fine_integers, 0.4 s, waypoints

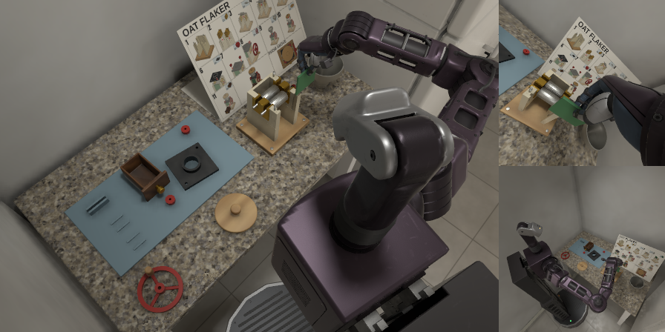R 496 -286 242, -1 2 -100, 98 21 -1, 0, tips 12 32 104, 20 44 105, 5 45 105, -9 36 47, -18 36 43. Base. Camera -40 212 1001, 42 -26 -87, -52 -85 0
49590,-28606,24232,-19623,-24280,-100,41,1236,3174,10401,1959,4420,10530,470,4531,10509,-869,3611,4703,-1844,3554,4299,0,0,0

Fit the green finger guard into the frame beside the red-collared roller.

49703,-23330,22597,-19627,-24268,-88,0,1376,4477,9970,1784,3644,10218,446,3991,10259,-898,3554,4649,-1812,3558,4305,4,-2,-3
